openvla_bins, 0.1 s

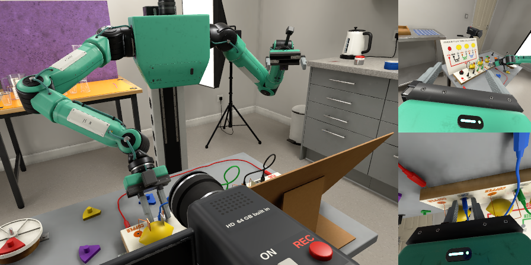R -101 213 692, 37 88 -29, 87 -23 44, 32. L 310 -236 978, -19 55 -82, -98 -3 20, 110. Camera 507, -3 -92 -38

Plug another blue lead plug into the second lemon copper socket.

127 127 128 128 128 128 75 128 128 128 128 128 128 255
